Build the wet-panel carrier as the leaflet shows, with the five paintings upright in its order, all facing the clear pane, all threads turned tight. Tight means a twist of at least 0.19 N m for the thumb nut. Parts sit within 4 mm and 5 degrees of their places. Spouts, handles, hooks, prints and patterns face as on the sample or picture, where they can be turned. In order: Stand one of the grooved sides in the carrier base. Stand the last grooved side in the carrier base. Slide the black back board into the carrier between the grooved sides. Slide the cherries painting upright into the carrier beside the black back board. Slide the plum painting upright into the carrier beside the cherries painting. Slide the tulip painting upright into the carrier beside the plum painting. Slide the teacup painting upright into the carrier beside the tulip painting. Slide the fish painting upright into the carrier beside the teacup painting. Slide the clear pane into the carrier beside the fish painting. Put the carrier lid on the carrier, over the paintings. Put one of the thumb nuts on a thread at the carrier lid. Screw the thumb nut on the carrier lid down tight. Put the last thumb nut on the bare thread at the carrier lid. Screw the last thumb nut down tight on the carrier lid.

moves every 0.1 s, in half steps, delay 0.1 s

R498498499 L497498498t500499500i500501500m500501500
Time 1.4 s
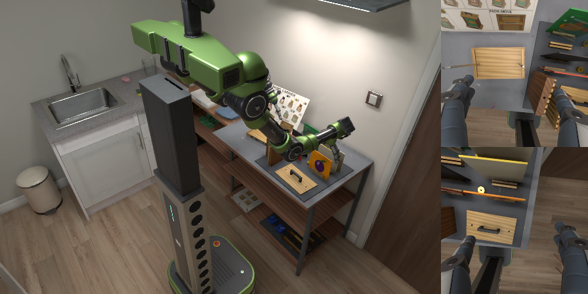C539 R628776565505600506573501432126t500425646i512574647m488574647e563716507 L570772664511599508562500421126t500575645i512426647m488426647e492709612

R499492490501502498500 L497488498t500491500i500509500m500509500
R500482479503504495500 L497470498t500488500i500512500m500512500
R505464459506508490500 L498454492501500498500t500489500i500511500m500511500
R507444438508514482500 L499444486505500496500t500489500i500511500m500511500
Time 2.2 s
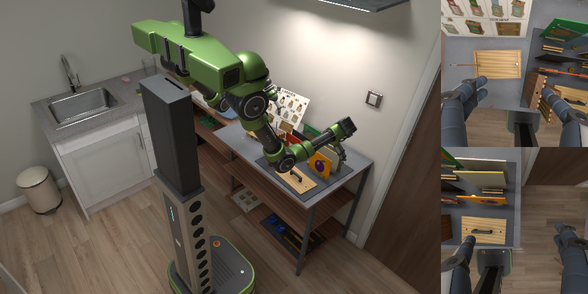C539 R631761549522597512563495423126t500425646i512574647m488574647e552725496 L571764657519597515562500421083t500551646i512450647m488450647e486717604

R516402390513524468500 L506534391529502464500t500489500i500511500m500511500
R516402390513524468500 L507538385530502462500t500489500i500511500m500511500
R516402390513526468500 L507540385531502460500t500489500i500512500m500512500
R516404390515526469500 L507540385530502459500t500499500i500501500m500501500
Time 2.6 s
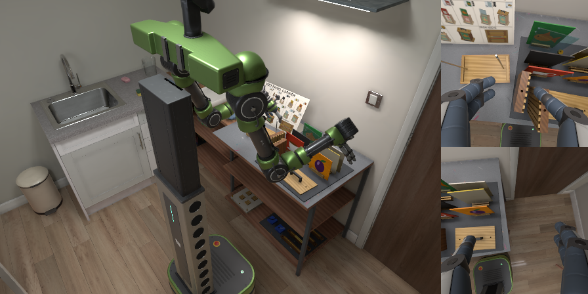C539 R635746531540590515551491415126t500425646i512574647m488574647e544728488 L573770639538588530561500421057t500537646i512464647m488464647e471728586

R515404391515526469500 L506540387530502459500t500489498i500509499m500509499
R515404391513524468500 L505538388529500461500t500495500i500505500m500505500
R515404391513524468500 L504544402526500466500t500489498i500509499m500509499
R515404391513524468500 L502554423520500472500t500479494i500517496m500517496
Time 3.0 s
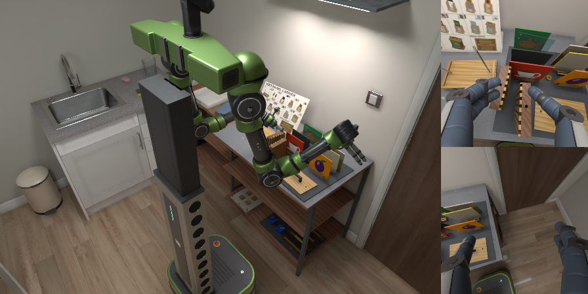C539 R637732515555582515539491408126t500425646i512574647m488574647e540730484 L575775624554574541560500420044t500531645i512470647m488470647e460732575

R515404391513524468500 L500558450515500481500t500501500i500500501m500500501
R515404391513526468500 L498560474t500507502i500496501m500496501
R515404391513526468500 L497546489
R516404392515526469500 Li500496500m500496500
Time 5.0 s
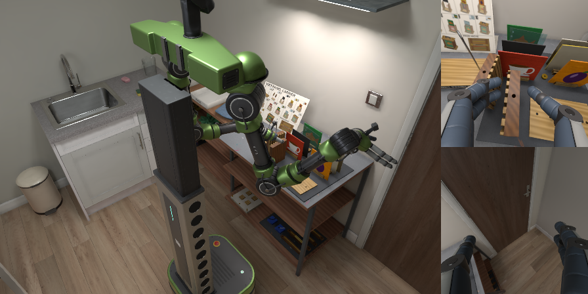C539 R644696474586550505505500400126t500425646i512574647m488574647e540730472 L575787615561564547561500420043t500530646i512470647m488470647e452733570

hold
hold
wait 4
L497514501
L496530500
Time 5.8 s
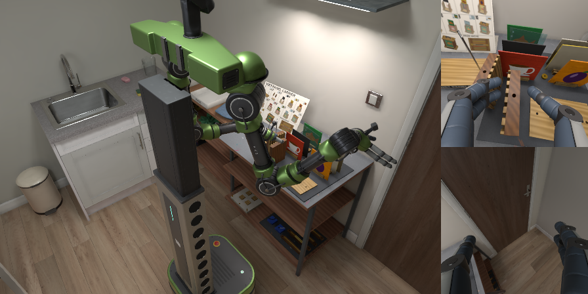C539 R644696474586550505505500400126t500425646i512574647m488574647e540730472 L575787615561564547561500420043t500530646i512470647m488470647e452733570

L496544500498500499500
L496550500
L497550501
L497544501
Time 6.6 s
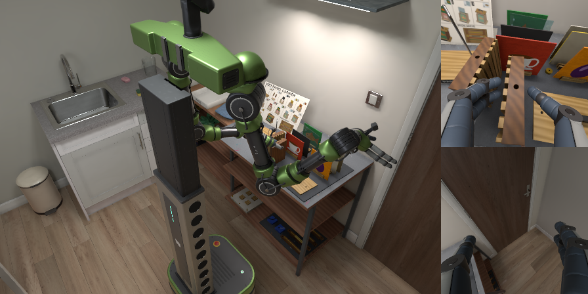C539 R644696474586550505505500400126t500425646i512574647m488574647e540730472 L575798615561564546561500420043t500530646i512470647m488470647e455733571

hold
Lt500496500i500504500m500504500
Lt500495500i500505500m500505500
Lt500495500i500505500m500505500
Lt500495500i500505500m500505500
Lt500495500i500505500m500505500
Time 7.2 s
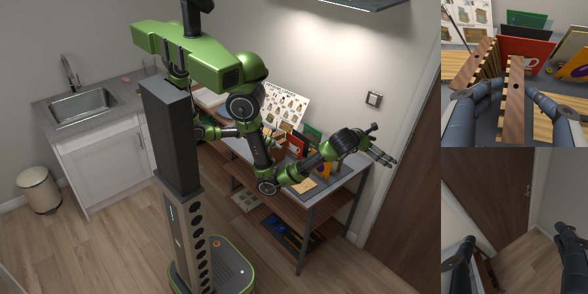C539 R644696474586550505505500400126t500425646i512574647m488574647e540730472 L575799615561564546561500420034t500526646i512475647m488475647e455733571

L496498500t500495500i500505500m500505500
Lt500495500i500505500m500505500
Lt500494498i500504499m500504499
Lt500482492i500514495m500514495
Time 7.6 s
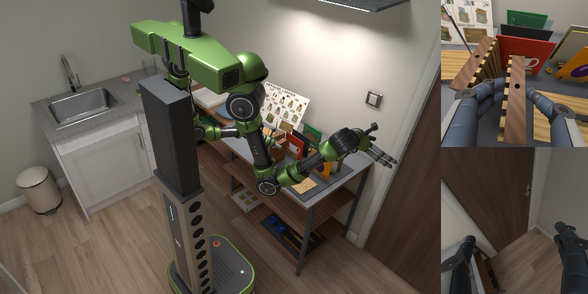C539 R644696474586550505505500400126t500425646i512574647m488574647e540730472 L575798615561564546561500420026t500522646i512479647m488478647e455733571

Lt500471485i500523490m500523490
Lt500469483i500526489m500526489
Li500526489m500527489
hold
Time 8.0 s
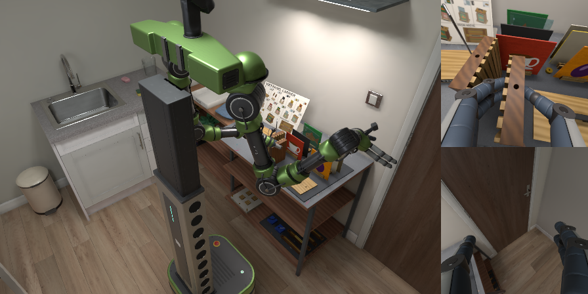C539 R644696474586550505505500400126t500425646i512574647m488574647e540730472 L575799615561564546561500420023t500519644i512479646m488479647e455733571

hold
L497496501
L497482501
L497462501
L498434499
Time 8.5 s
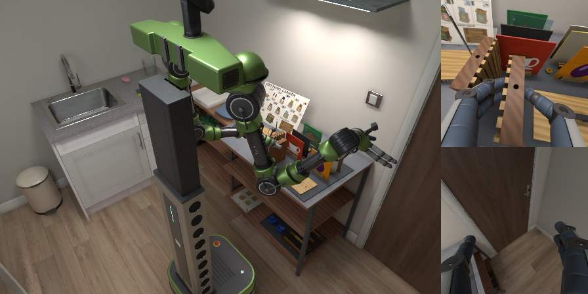C539 R644696474586550505505500400126t500425646i512574647m488574647e540730472 L575797615561565546560500420023t500519644i512479646m488479647e455733571

L498410499
L498394499
L496384500
L497380501
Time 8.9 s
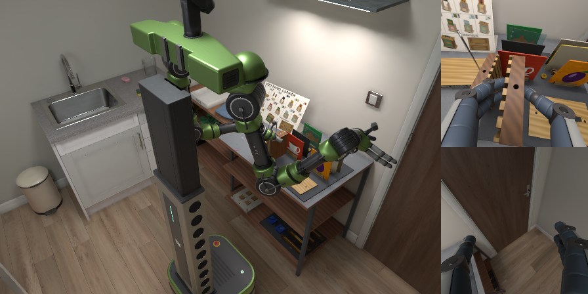C539 R644695474586550505505500400126t500425646i512574647m488574647e540730472 L575782615561565546560500420023t500519644i512479646m488479647e451733569

L496380503
L496382507
L498384515
L500384530
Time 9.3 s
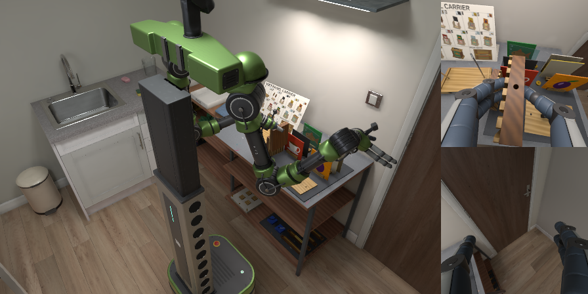C539 R644696474586550505505500400126t500425646i512574647m488574647e540730472 L575763616561565546560500420023t500519644i512479646m488479647e451733569

L501388547500498500500
L502400570500494500500t500471485i500527488m500527488
L503416589
L506434609501492498500
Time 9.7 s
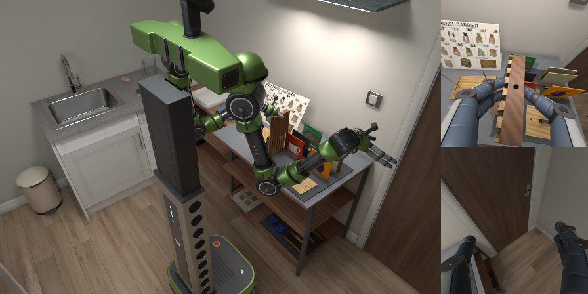C539 R644696474586550505505500400126t500425646i512574647m488574647e540730472 L576748623560565547562500421023t500519644i512479646m488479647e455733572

L506450620501492498500
R496496500 L506466629500490500500
L507474632502490501500
L508480630500490500500
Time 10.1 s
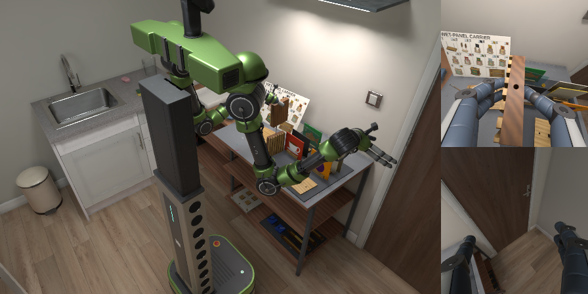C539 R644695474586550505505500400126t500425646i512574647m488574647e540730472 L577741643558565549565499424023t500519644i512479646m488479647e465731580

L505486622501492498500
L503502598500492500500
L501520572
L500532541
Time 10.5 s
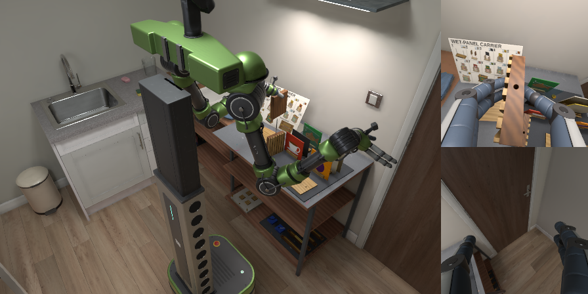C539 R644695475586550505505500400126t500425646i512574647m488574647e540730472 L579740662556565552568499427023t500519644i512479646m488479647e472727590

L498534520
L497524505
hold
hold
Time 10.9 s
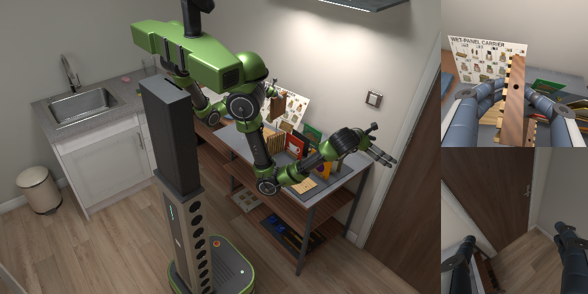C539 R644695474586550505505500400126t500425646i512574647m488574647e540730472 L579745666555565553569500428022t500519644i512479646m488479647e473726592

L497500498
Lt500472486m500528488
hold
hold
hold
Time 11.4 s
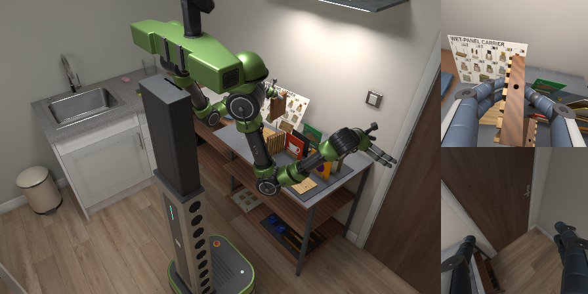C539 R644695474586550505505500400126t500425646i512574647m488574647e540730472 L579746665555565553569500428023t500519644i512479646m488479647e473726592

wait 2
L497506501501496498500
L497514501503494499500
L497522501502494501500
L497522501502494501500
L497518501
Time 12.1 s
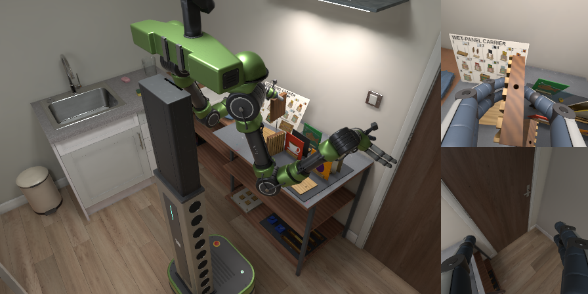C539 R644695474586550505505500400126t500425646i512574647m488574647e540730472 L579748666554564555571500430023t500519644i512479646m488479647e473727591

L498516499
L498514499500498500500
L498512499
hold
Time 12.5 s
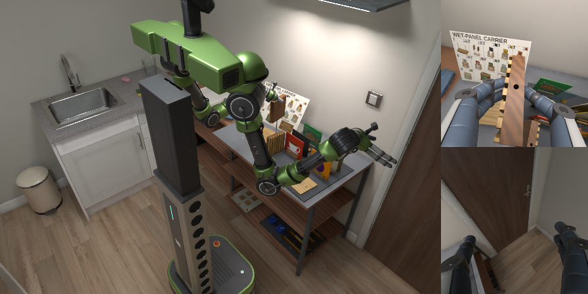C539 R644695474586550505505500400126t500425646i512574647m488574647e540730472 L579752666553564556572501431023t500519644i512479646m488479647e473727590

L496502500
hold
hold
hold
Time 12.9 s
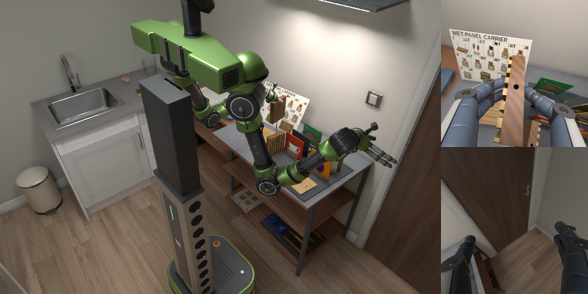C539 R644695474586550505505500400126t500425646i512574647m488574647e540730472 L579753666552564556572501431023t500519644i512479646m488479647e473727590

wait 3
L498514499
L498532499
L497552498
L497566498t500473487i500528487m500528487
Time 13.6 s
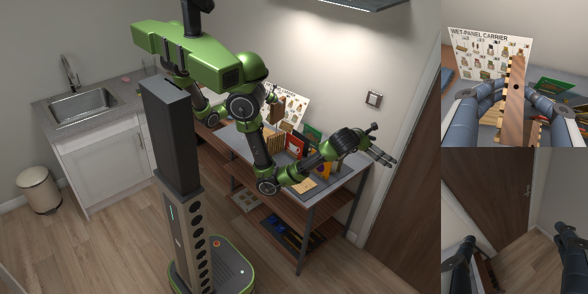C539 R644695474586550505505500400126t500425646i512574647m488574647e540730472 L579757666552564556572501431023t500519644i512479646m488479647e472727590

L497574498
L497578498502500501500
L497578498
L497578498
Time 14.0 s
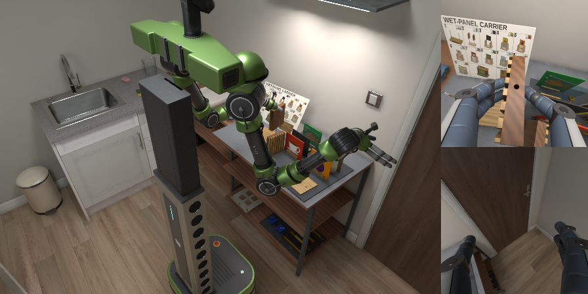C539 R644695474586550505505500400126t500425646i512574647m488574647e540730472 L579769666552564556572501431023t500519644i512480646m488479646e472727590

L498578499
L497578501
L496576500
L496572500
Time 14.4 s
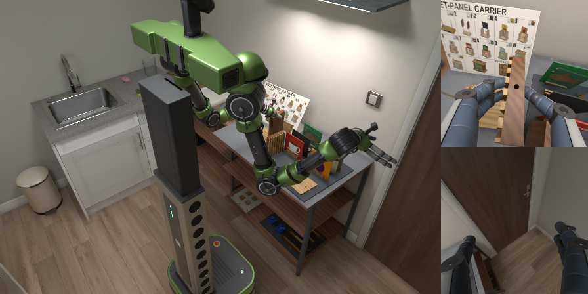C539 R644695474586550505505500400126t500425646i512574647m488574647e540730472 L580782666552564556572502431023t500519644i512480646m488479646e474726591

L497558498
L497540498
L497526498
L497518498
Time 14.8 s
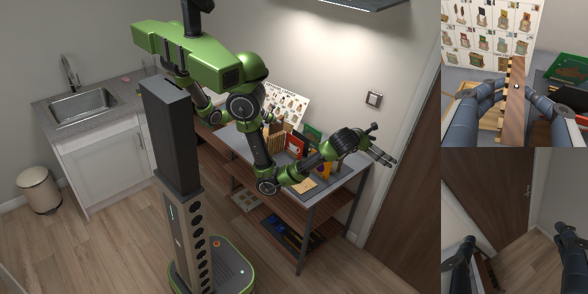C539 R644695475586550505505500400126t500425646i512574647m488574647e540730472 L579791666552564556572502431023t500519644i512480646m488479646e476725593

L498514499498500499500
L498510499
hold
hold
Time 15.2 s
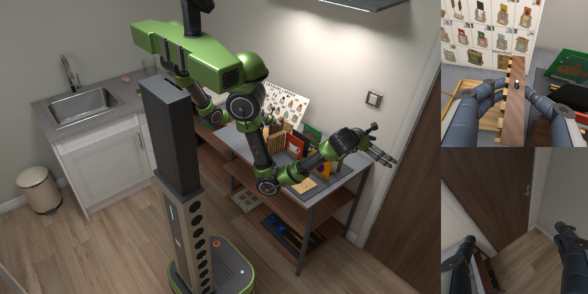C539 R644695474586550505505500400126t500425646i512574647m488574647e540730472 L580793666552565556572501431023t500519644i512480646m488479646e477725594

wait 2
L497498498t500485495i500514495m500515495
Lt500501500i500501500m500501500
Lt500501500i500499500m500499500
Lt500502500i500497500m500497500
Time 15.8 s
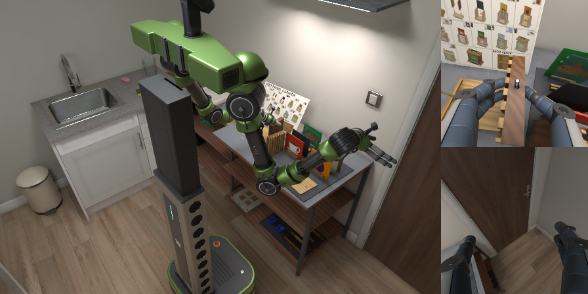C539 R644695474586550505505500400126t500425646i512574647m488574647e540730472 L579793666552564556572501431026t500521645i512479647m488478647e477725594

L498500499t500503500i500497500m500497500
Lt500508500i500492500m500492500
Lt500508500
Lt500506500m500495500
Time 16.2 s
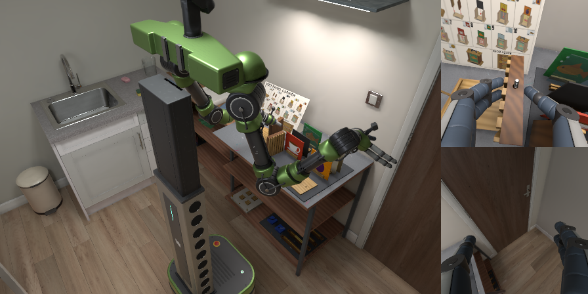C539 R644695474586550505505500400126t500425646i512574647m488574647e540730472 L580794666552564556572501431037t500527645i512473647m488473647e477724594

hold
Lt500502501
L498490499
L498478499t500501500
L498458499
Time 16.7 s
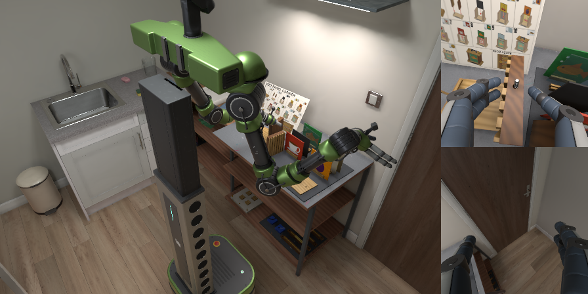C539 R644695474586550505505500400126t500425646i512574647m488574647e540730472 L580793666552564556572501431045t500532646i512469647m488469647e477725594

L496438500
L496430500
L496438500
L497454501
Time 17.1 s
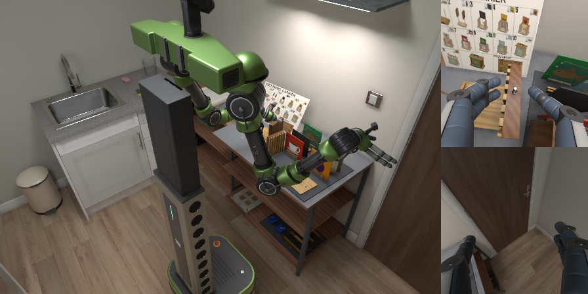C539 R644695474586550505505500400126t500425646i512574647m488574647e540730472 L580785666552564556572501431045t500532645i512469647m488469647e475726592

L498474499
hold
hold
hold
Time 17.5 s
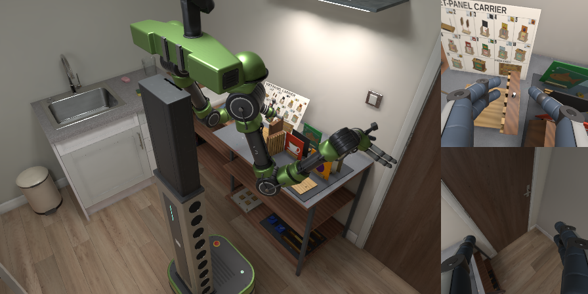C539 R644695474586550505505500400126t500425646i512574647m488574647e540730472 L580780666552565556572501431045t500532645i512469647m488469647e474727591

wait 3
L497498501
hold
hold
L497484501t500498500i500502500m500502500
L497466498t500495499i500505499m500505499
L495450493500502500500t500499500i500501500m500501500
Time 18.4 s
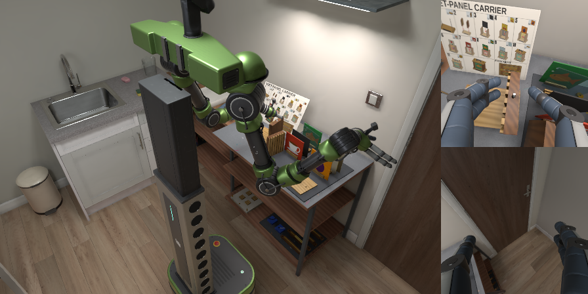C539 R644695474586550505505500400126t500425646i512574647m488574647e540730472 L580778666552564556572501431042t500530645i512471647m488471647e473727591

L494446483500506500500
L492462466500510500500
L488486443498516499500
L484514418498524499500
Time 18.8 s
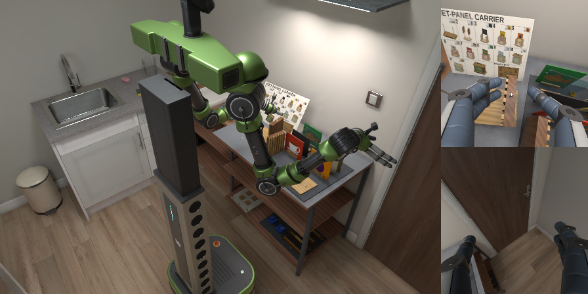C539 R644695474586550505505500400126t500425646i512574647m488574647e540730472 L579772661555565553569501428042t500530645i512471647m488471647e470728588

L480530400499528497500
L477538389499532497500
L478542392500530500500
L481548411500526500500
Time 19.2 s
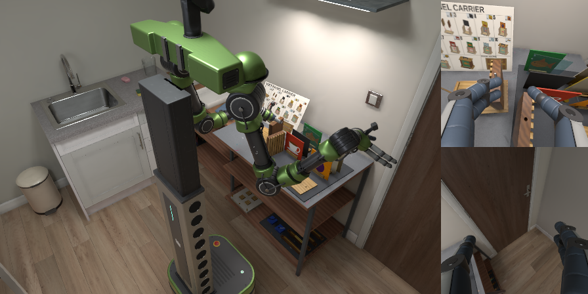C539 R644695474586550505505500400126t500425646i512574647m488574647e540730472 L576776647562564545558500419042t500530645i512471647m488471647e465730583

L486558435500520500500
L491560463
L495554481
L497536494
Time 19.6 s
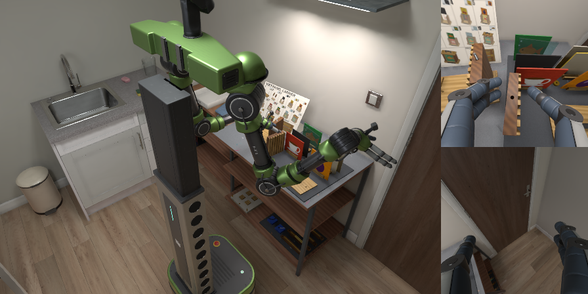C539 R644695474586550505505500400126t500425646i512574647m488574647e540730472 L574786636566564538549500413042t500530645i512471647m488471647e462732579

hold
hold
hold
hold
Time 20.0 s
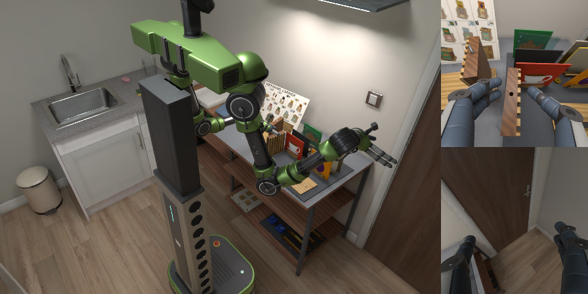C539 R644695474586550505505500400126t500425646i512574647m488574647e540730472 L574789636566564538549500413042t500530645i512471647m488471647e462732579

hold
L497498501
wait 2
L497512501
L496526500
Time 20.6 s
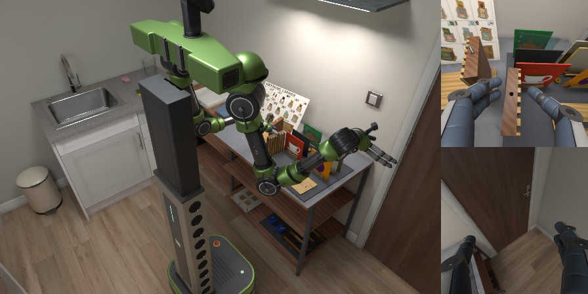C539 R644695474586550505505500400126t500425646i512574647m488574647e540730472 L574789636566565538549500413042t500530645i512471647m488471647e462732579

L496538500
L497544501498498499500
L497544501
L497538501
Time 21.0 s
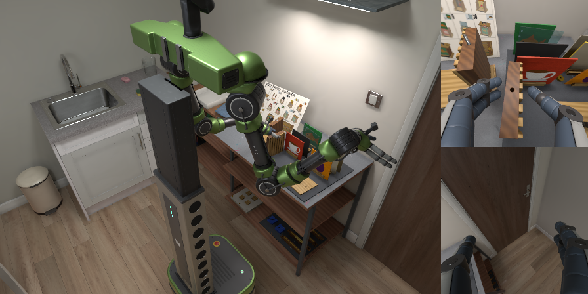C539 R644695474586550505505500400126t500425646i512574647m488574647e540730472 L574795636566565538550500413042t500530645i512471647m488471647e463731580

L497526501
hold
hold
hold
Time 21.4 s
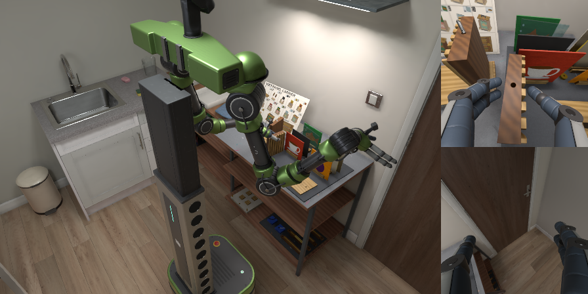C539 R644695474586550505505500400126t500425646i512574647m488574647e540730472 L574799636566565538550499413042t500530645i512471647m488471647e465731581

hold
Lt500496500i500505500m500505500
hold
Lt500496500i500505500m500505500
Lt500496500i500505500m500505500
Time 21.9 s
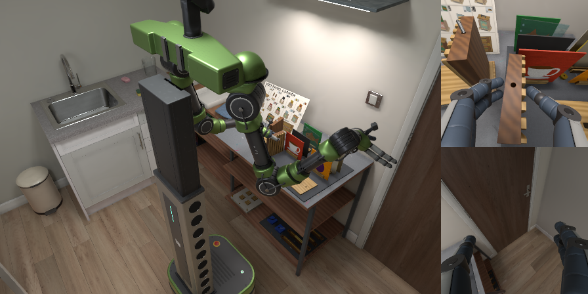C539 R644695474586550505505500400126t500425646i512574647m488574647e540730472 L574799636566565538550499413034t500527645i512475647m488475647e465731581

Lt500496500i500505500m500505500
Lt500496500i500505500m500505500
Lt500496500i500505500m500506500
Lt500499500i500501500m500501500
Lt500488496i500509497m500510497
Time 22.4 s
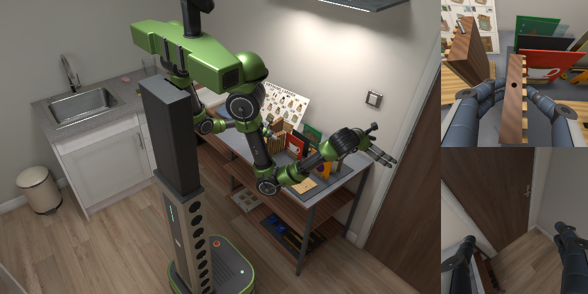C539 R644695474586550505505500400126t500425646i512574647m488574647e540730472 L574799636566565538550499413026t500523646i512480647m488480647e465731581

Lt500475489i500518492m500519492
Lt500468483i500525488m500526488
Lt500470484
Lt500470485i500525489m500526488
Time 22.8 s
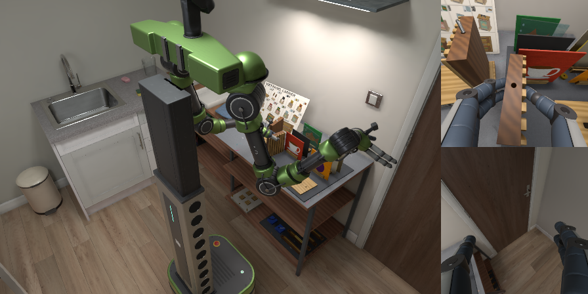C539 R644695474586550505505500400126t500425646i512574647m488574647e540730472 L574799636566565538550499413022t500520644i512481646m488481647e465731581

Li500526489
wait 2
L497488498
L498472499
L493446501
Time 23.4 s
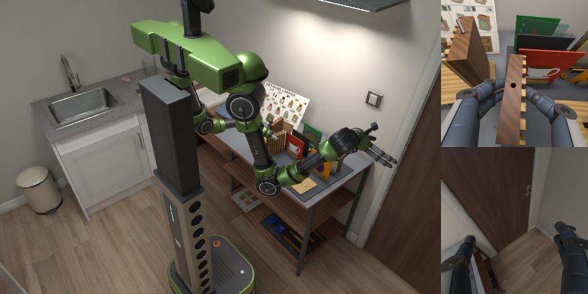C539 R644695474586550505505500400126t500425646i512574647m488574647e540730472 L574798636566565538550499413022t500520644i512481646m488481647e464731581

L481424501
L455414502501496498500
L425418504501494498500
L396428506500492500500
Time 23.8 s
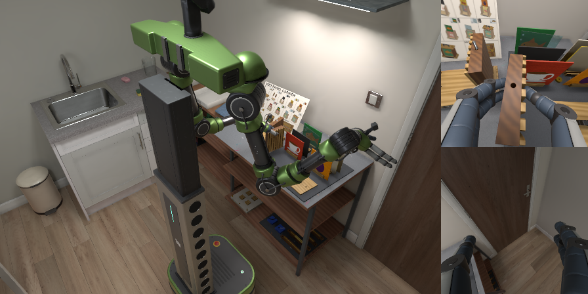C539 R644695474586550505505500400126t500425646i512574647m488574647e540730472 L571788636566565538551499414022t500520644i512481646m488481647e460732578

L378434510500490500500
L371434513500488500500
L372434520502488501500
L375432531502488501500
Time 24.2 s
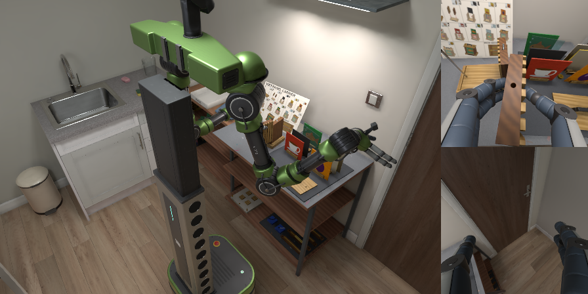C539 R644695474586550505505500400126t500425646i512574647m488574647e540730472 L549776639563565542556499417022t500520644i512481646m488481647e446733566

L382428544502488501500
L391424556500486500500
L399422567500486500500
L408422579500484500500
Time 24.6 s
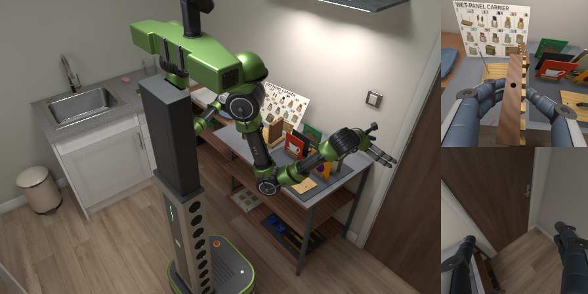C539 R644695474586550505505500400126t500425646i512574647m488574647e540730472 L532764647560565547561500421022t500520644i512481646m488481647e443733561

L416420588500484500500
L426420596500484500500
L437422597500486500500
L450434589502488501500
